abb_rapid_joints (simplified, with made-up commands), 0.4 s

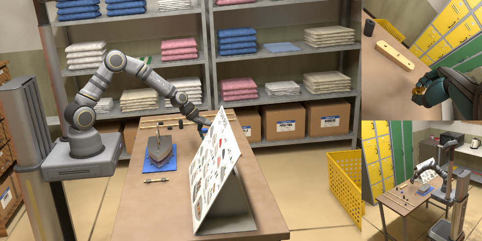R joints -37 38 -25 101 -18 12 50, 568 109 63, 0 0 -100, 98 -21 0, 15, tips 13 25 104, 20 53 105, 6 52 105. Torso joints 577. Base. Camera 495 -1365 728, -2 93 -36, 100 -1 -9
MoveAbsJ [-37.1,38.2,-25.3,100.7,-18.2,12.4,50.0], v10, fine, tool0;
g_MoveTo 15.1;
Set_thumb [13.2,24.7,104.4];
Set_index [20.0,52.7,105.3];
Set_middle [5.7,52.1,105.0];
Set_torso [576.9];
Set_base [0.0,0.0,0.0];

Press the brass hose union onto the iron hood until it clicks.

MoveAbsJ [-75.5,30.0,-50.6,116.6,-22.1,28.1,82.7], v400, fine, tool0;
g_MoveTo 0.6;
Set_thumb [14.1,31.6,102.5];
Set_index [20.0,48.6,104.3];
Set_middle [5.7,49.1,104.0];
